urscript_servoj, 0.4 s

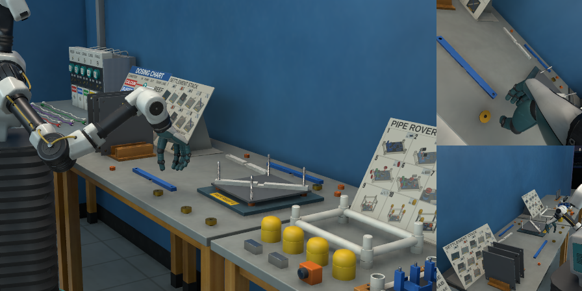R joints 38 46 96 62 -97 -19, 524 -423 96, -12 -3 -99, 86 49 -12, 36, tips 15 21 124, 21 72 126, 4 73 125, -13 73 122, -27 75 109. Torso joints 240. Base. Camera 135 -2387 615, 26 94 -22, 96 -27 0
servoj([0.6596, 0.7999, 1.6706, 1.0815, -1.6864, -0.3391])
rq_move(159)
set_thumb([0.015, 0.021, 0.124])
set_index([0.021, 0.072, 0.126])
set_middle([0.004, 0.073, 0.125])
set_ring([-0.013, 0.073, 0.122])
set_little([-0.027, 0.075, 0.109])
set_torso([0.240])
set_base([0.000, 0.000, 0.0000])

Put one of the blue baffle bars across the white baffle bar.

servoj([0.5109, 0.4940, 1.9892, 0.6786, -1.7198, -0.0734])
rq_move(158)
set_middle([0.004, 0.072, 0.125])
set_base([0.000, 0.000, -0.0005])
